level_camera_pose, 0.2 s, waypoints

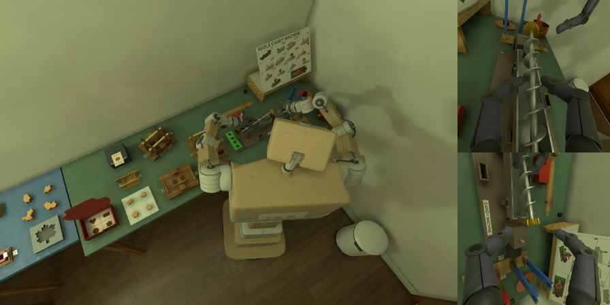R 306 1112 845, -44 78 45, -39 -62 68, 67, tips 0 -42 146, 0 42 146. L 182 1193 813, 90 37 25, 38 -34 -86, 24, tips 0 19 145, 0 -22 146. Base. Camera 1303, 1 89 45, 100 -1 0
R576778461456578545461438568067t500500500i500500500 L545798453590537525538466414024t500500500i500500500 B500500500

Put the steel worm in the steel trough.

R574783464456577546461438568057t500505500i500495500 L545798453589537526538467414010t500471485i500545472
